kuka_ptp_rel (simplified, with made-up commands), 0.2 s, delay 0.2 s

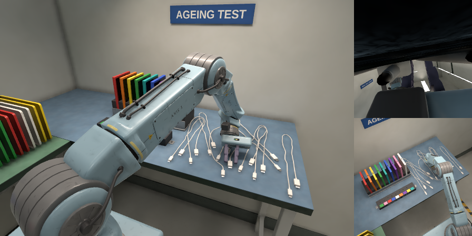R joints 17 66 3 70 -63 119 -55, 518 -196 819, -81 -13 -57, 16 -99 0, 22. Torso joints 497. Camera -77 -248 1271, 82 34 -45, 38 -92 0

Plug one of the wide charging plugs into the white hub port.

PTP_REL {A1 0.00, A2 0.25, A3 0.02, A4 -0.10, A5 0.09, A6 -0.19, A7 0.17}
